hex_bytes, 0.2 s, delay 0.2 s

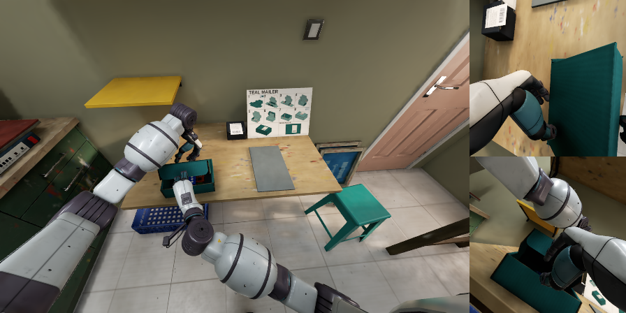R -218 580 370, -25 66 71, -23 -75 62, 30, tips 22 33 153, 30 83 155, 5 84 155. L -254 593 536, -53 77 -35, -47 -61 -64, 62, tips 17 -14 153, 31 -95 154, 6 -98 154. Base. Head -4 47. Camera 1489, 0 73 68, 100 0 0

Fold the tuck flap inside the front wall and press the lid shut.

8037F38107F78067F4B698008008008008008008008008007FC7FF8078008008009AD8197F38057F67E1812800800800800800800800800
